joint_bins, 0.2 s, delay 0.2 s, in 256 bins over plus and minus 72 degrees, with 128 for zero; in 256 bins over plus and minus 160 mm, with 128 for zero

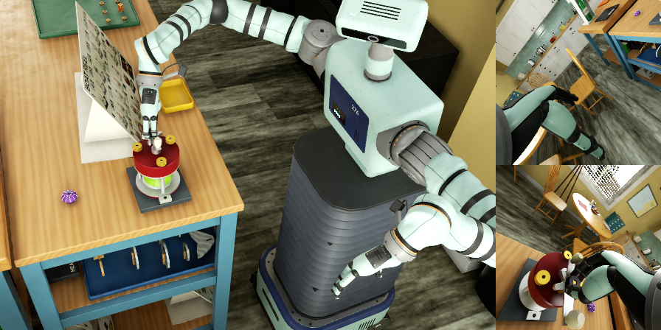R joints 94 64 -71 85 131 -70 -5, 586 -160 189, 0 -1 -100, 47 88 -1, 16, tips 15 27 104, 20 55 105, 5 56 105. L joints -27 83 66 123 121 -99 53, 356 448 248, 0 0 -100, -100 0 0, 81, tips 13 10 103, 18 -89 104, 3 -90 105. Torso joints 213. Base. Camera 854 865 1188, -33 -60 -73, -91 40 8

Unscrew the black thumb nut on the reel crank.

133 135 119 143 106 148 161 65 128 127 128 128 130 128 128 129 128 128 128 128 128 128 128 128 255 128 128 128 128 128 128 128 128 128 128 128 128 128
